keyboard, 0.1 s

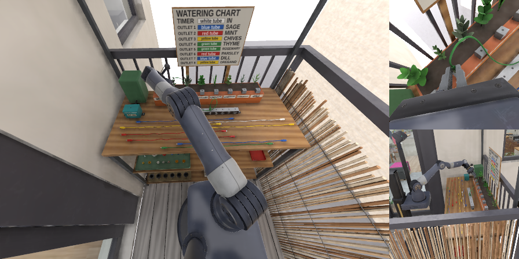R -153 529 742, 32 71 62, 89 0 -46, 12. Base. Camera 697, 0 81 58, 100 0 0

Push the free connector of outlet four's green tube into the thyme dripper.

> f1 x12
